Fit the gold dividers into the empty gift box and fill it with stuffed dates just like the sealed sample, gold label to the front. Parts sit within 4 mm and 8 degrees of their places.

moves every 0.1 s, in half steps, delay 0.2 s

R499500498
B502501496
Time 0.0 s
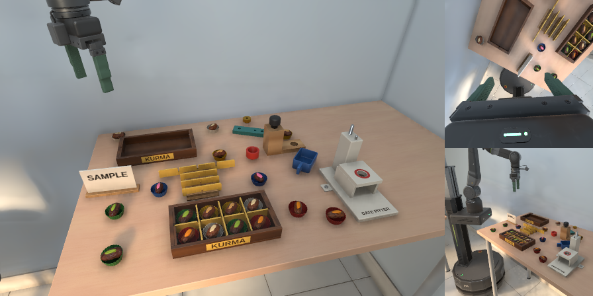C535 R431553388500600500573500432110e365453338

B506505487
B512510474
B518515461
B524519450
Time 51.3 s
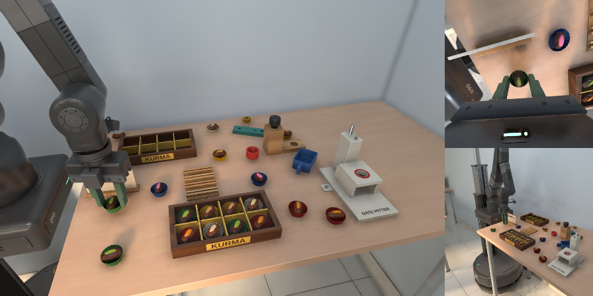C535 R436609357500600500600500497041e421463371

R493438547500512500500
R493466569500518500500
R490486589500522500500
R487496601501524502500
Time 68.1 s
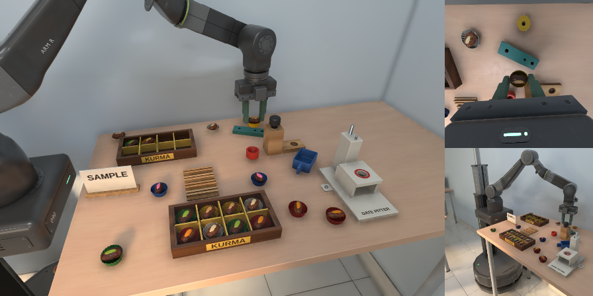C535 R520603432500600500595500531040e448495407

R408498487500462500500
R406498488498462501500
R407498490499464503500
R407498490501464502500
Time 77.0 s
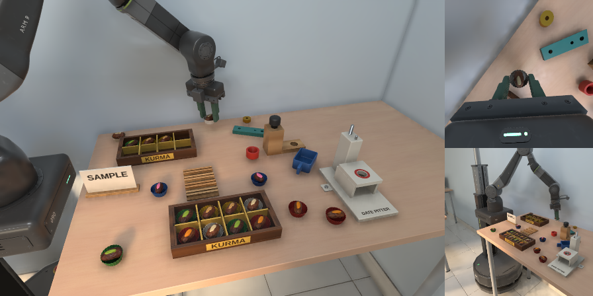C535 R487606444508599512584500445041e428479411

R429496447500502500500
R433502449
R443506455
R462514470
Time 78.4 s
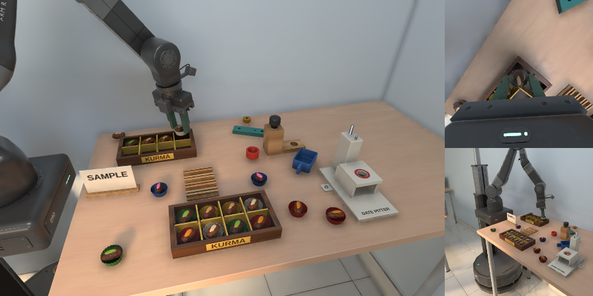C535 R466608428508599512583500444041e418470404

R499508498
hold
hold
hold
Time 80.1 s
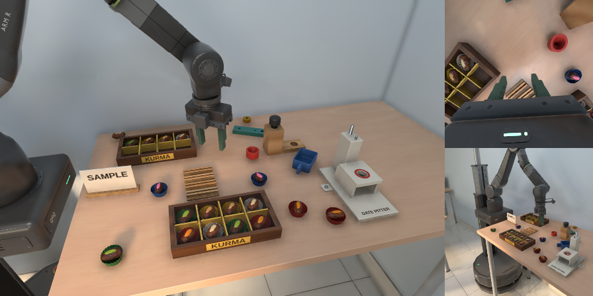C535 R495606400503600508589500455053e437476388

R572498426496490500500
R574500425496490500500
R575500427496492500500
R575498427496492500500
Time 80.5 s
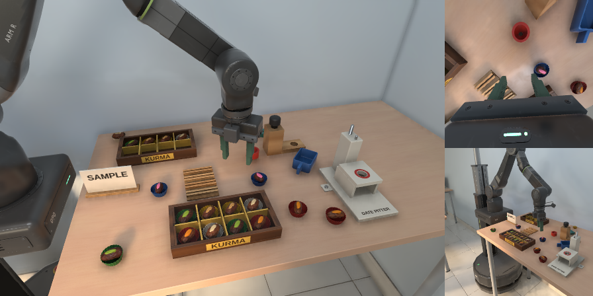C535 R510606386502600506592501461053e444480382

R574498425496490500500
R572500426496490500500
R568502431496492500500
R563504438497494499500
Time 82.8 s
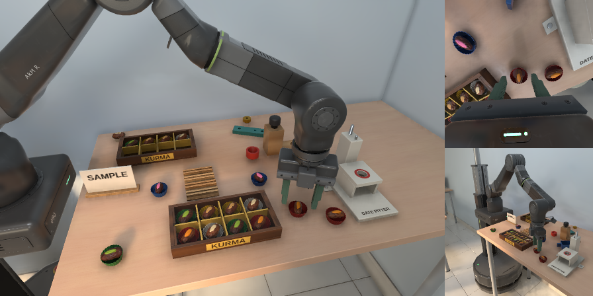C535 R541614356500600500597500474053e465503368

hold
hold
R498496501500500500486
R498498501
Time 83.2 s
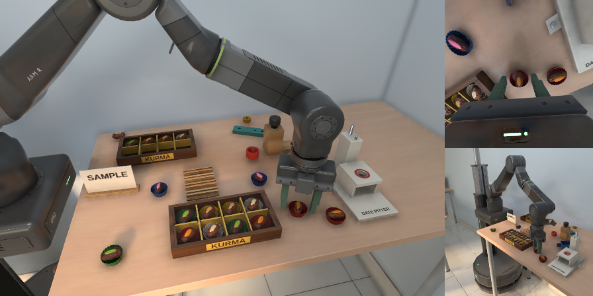C535 R541617356500600500597500474053e466505368

hold
hold
hold
hold
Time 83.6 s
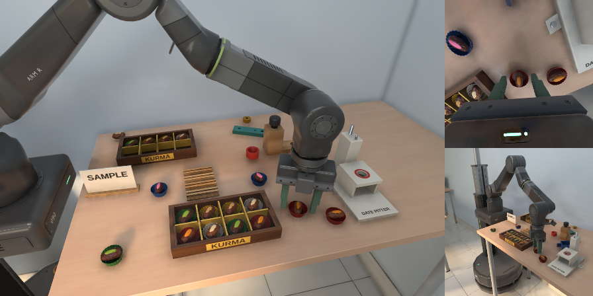C535 R541617356500600500597500474049e466505368

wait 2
R498474501
R495450503
R481440507
R465446516500502500500
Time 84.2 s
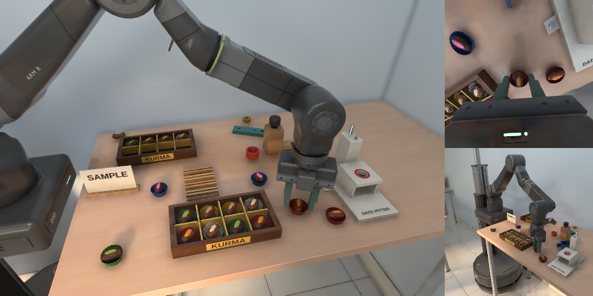C535 R541613356500600500597500474041e465504368

R442462528500506500500
R423480538500508500500
R409492543500508500500
R401496545500508500500
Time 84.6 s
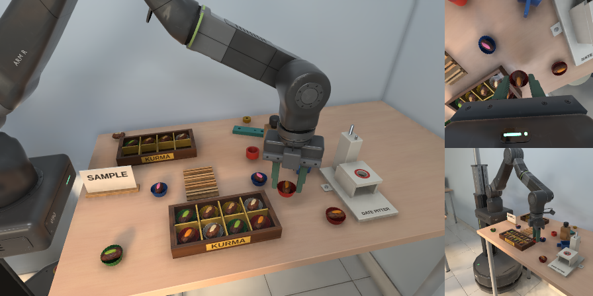C535 R531604361500600500596500472041e458493370

R401498545500508500500
R402498546501508502500
R402498546501508502500
R402498546500508500500
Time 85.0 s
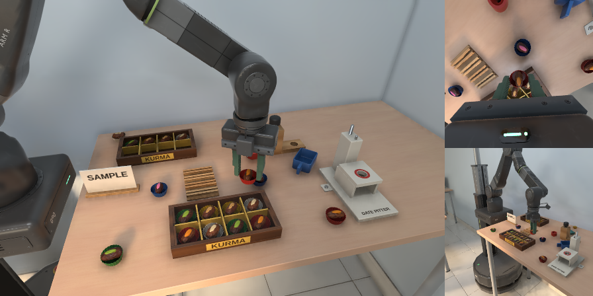C535 R511603370501600500594499466041e446481375

R402498546500508500500
R401500545501508502500
R401500545501508502500
R402498546500508500500
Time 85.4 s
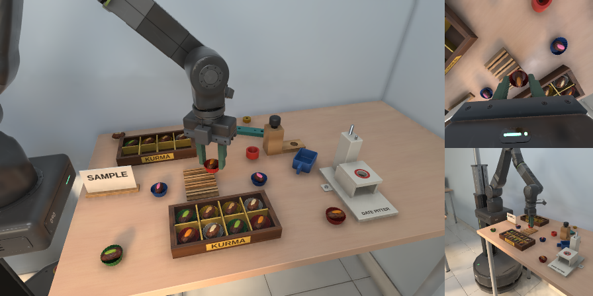C535 R489603381501600500592499460041e434472380

R402498546500508500500
R401498545501508502500
R403498544501510502500
R403500544500510500500
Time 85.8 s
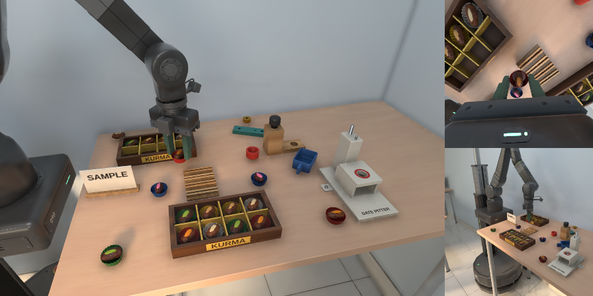C535 R468603391500600500589499454041e422466386

R401500545500508500500
R404498545503508501500
R409500543503508501500
R418506538501506502500
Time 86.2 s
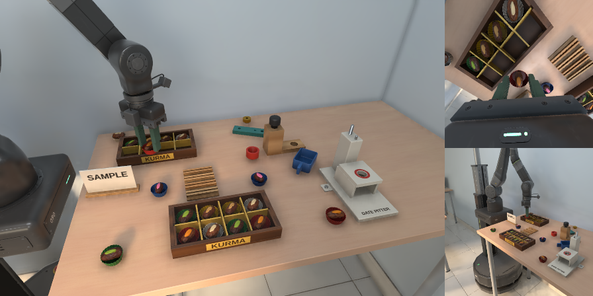C535 R447603401501600499585499448041e410461391

R444514527501504502500
R469520514
R487514505
hold
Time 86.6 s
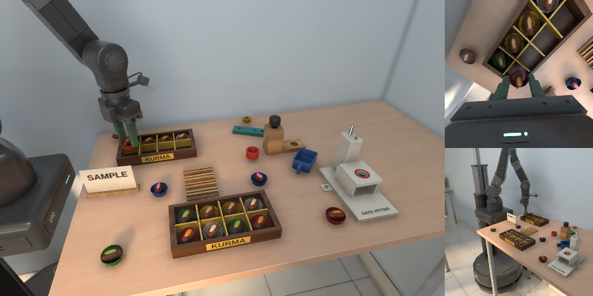C535 R432605408500600500583500445041e401460396

R500500500
R502500499
hold
hold
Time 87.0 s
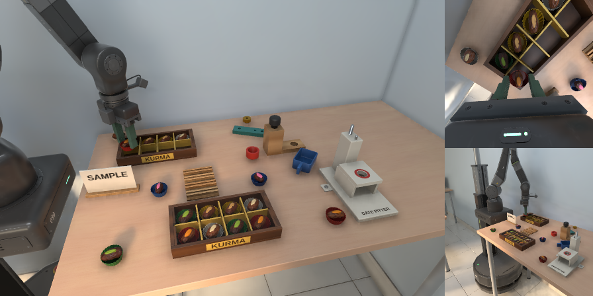C535 R431607409500600500583500445041e401461398

hold
hold
hold
R501500497
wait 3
R499512498
R499524498
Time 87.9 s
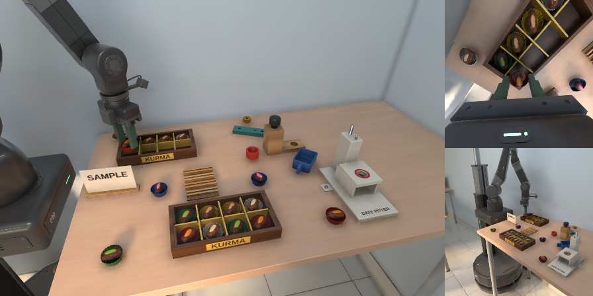C535 R431607409500600500583500445041e402461398

R501524497
R501516497500500500512
R500508500
hold
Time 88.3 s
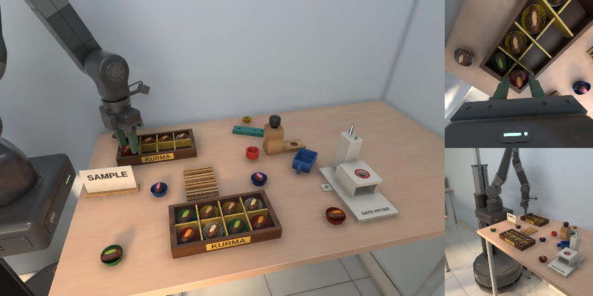C535 R431611408500600500583500445041e405464402

hold
hold
hold
hold
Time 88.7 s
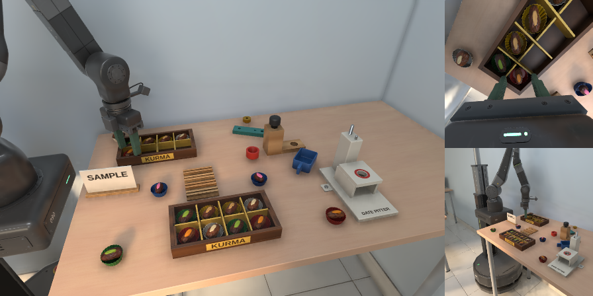C535 R431612409500600500583500445053e406464403

hold
R496482502
R491468509
R477470530501498497500
R464480552503498496500
R452490572505496497500
R447498580505494497500
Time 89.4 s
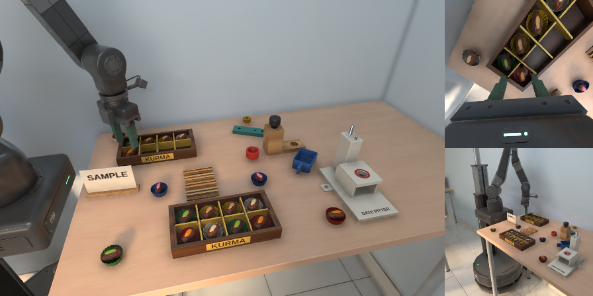C535 R429607412501600500584500445053e400461400

R447502580505496497500
R452506572506496499500
R467514549
R482520525504498498500
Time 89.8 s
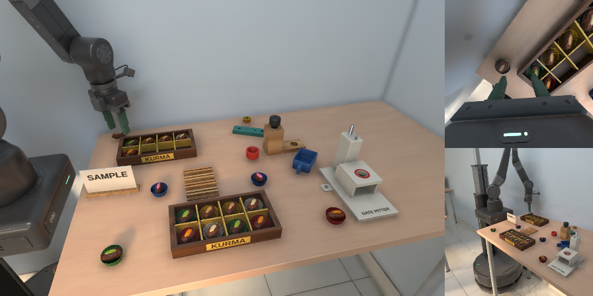C535 R418606429503600504585499448053e390461405

R494514510502500499500
R498504501
hold
hold
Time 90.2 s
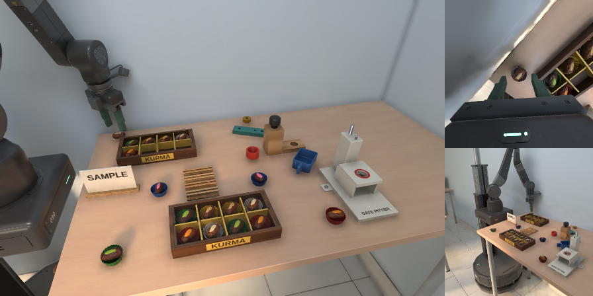C535 R413609436504600506586499449053e387464412

hold
R500512496
R499524494
R500528496
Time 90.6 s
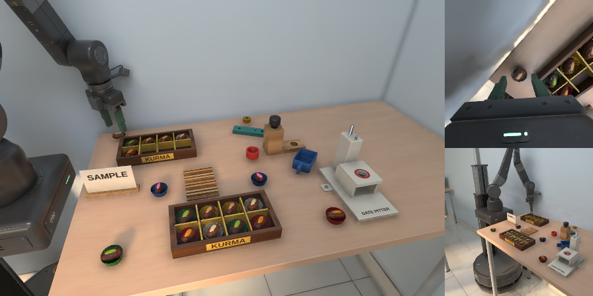C535 R413609436504600506586500449053e388464412

R501524497
R501518497
R499514498
R499508498
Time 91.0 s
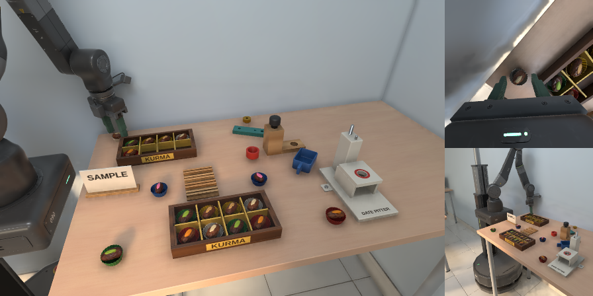C535 R414615436504600506586500449053e390468418

hold
hold
R499498498500500500486
hold
hold
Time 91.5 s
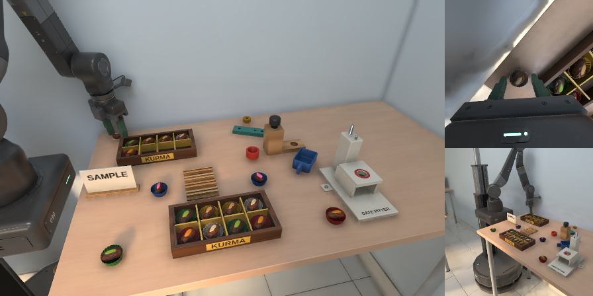C535 R413617436504600506586500449053e390469420

hold
hold
hold
R501476497
R503454496503498501500
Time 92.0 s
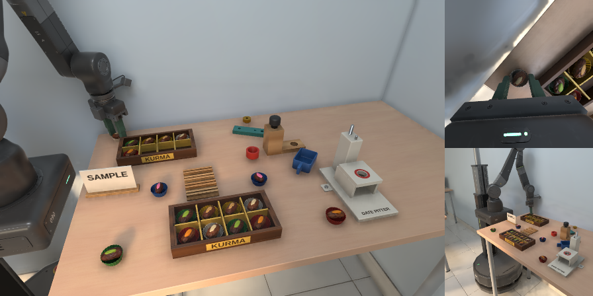C535 R413617436504600506586499449041e390469420

R511442490503492501500
R520444483500486500500
R532462474498480501500
R541482465500472500500
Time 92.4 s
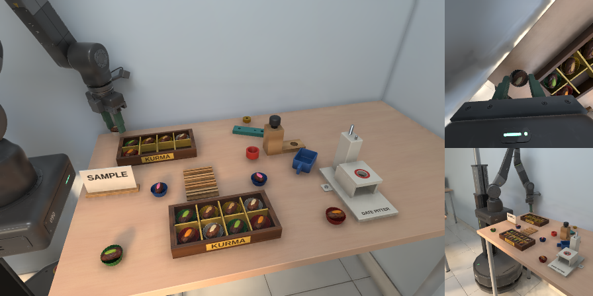C535 R414609435503600507587500451041e388463410

R548494462500468500500
R550498458499466498500
R552500457499464498500
R552500457500464500500
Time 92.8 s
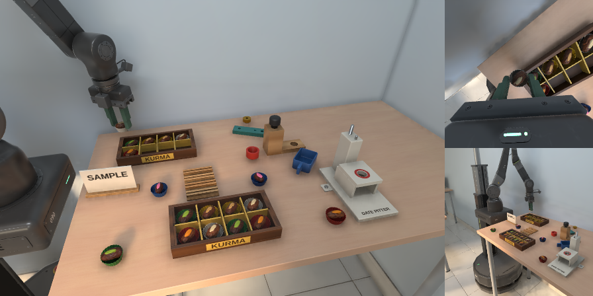C535 R423603428502600507595501469041e392460401

R552498457500464500500
R550500458499464498500
R547502460499466498500
R543506462500470500500
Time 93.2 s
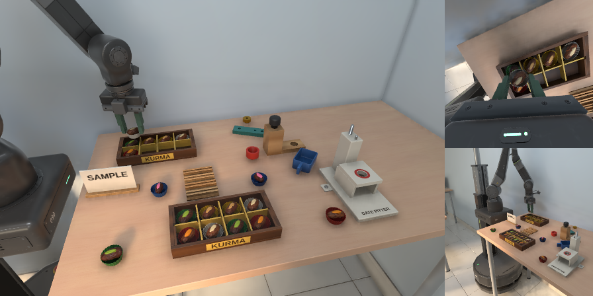C535 R434603419500600508600501496041e400460397

R531514473500478500500
R518520486499488498500
R506512495
R499504498
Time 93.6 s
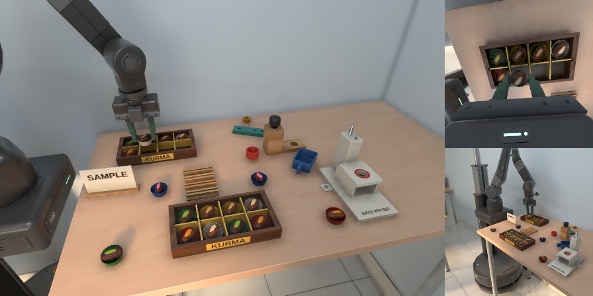C535 R443605411498600508598500517041e408462395

R497500499500500500500
hold
R499498498
hold
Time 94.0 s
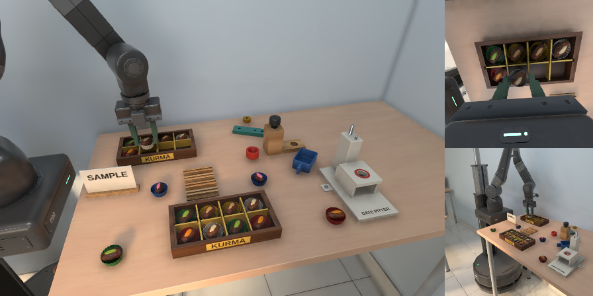C535 R444607411499600507598500520041e410463396

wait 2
R499510498
R498522496
R499522498
R499516498500500500512
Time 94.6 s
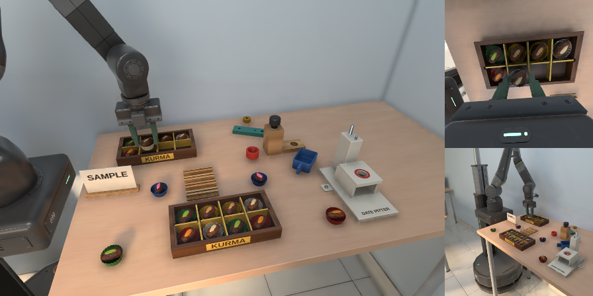C535 R444608411499600507598500519041e410464397

hold
R499502498
hold
hold
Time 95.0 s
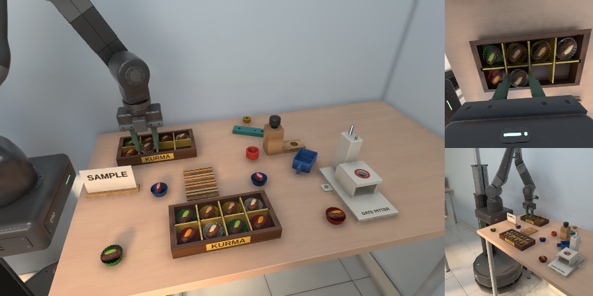C535 R444611411499600507598500519041e413466400

hold
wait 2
R499480494500502500500
R500462487500506500500
R499456464500516500500
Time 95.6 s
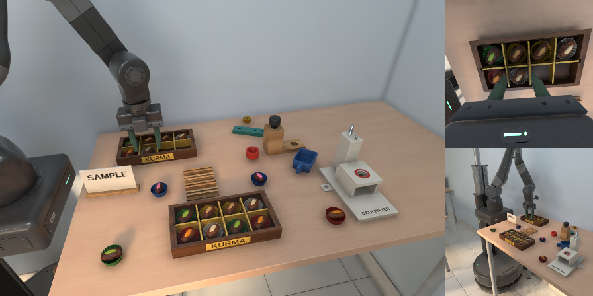C535 R444611411499600507598500519053e413466400

R500460444499526498500
R500462430497532499500
R500466426498534501500
R499470424498534501500
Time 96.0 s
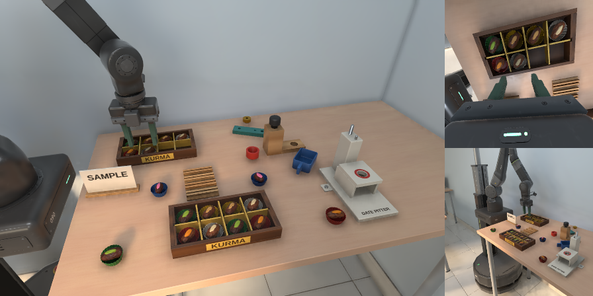C535 R444602402500600507600500505053e407460390

R500474426497536499500
R500482426497536499500
R500492426496534502500
R500496426496534502500
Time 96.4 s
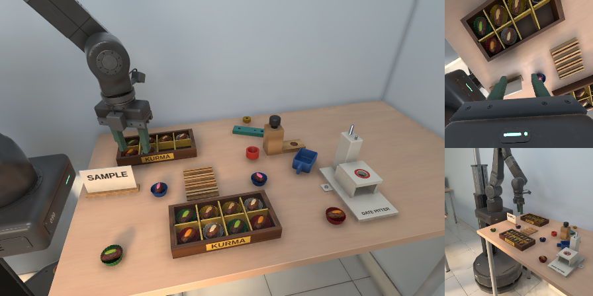C535 R444596385502600505598500478053e400456378

R500500426498536501500
R500502426498536501500
R500504426497534499500
R500510426496534500500
